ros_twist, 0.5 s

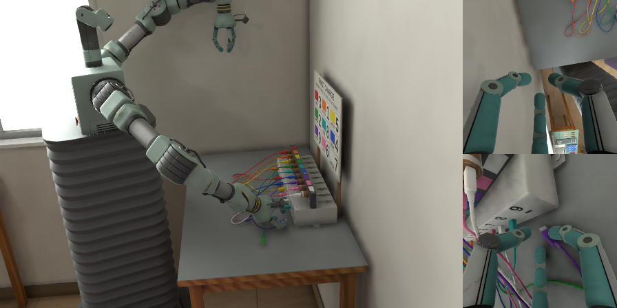R 528 -431 28, 73 24 -64, -61 -20 -77, 30, tips 0 -23 147, 20 11 146, -20 12 146. L 600 176 527, 0 0 -100, 0 -100 0, 30, tips 0 23 147, 20 -11 147, -20 -11 147. Camera -118 -1737 902, 32 86 -39, 93 -37 -7

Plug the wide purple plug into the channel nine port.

right_twist: {linear: {x: 0.001, y: -0.018, z: -0.017}, angular: {x: 0.00, y: 0.00, z: 0.00}}
right_gripper: {position: 0.030}
right_thumb: {thumb_x: 0.000, thumb_y: 0.000, thumb_z: 0.000}
right_index: {index_x: 0.000, index_y: 0.000, index_z: 0.000}
right_middle: {middle_x: 0.000, middle_y: 0.000, middle_z: 0.000}
left_twist: {linear: {x: 0.000, y: 0.000, z: 0.000}, angular: {x: 0.00, y: 0.00, z: 0.00}}
left_gripper: {position: 0.031}
left_thumb: {thumb_x: 0.000, thumb_y: 0.000, thumb_z: 0.000}
left_index: {index_x: 0.000, index_y: 0.000, index_z: 0.000}
left_middle: {middle_x: 0.000, middle_y: 0.000, middle_z: 0.000}
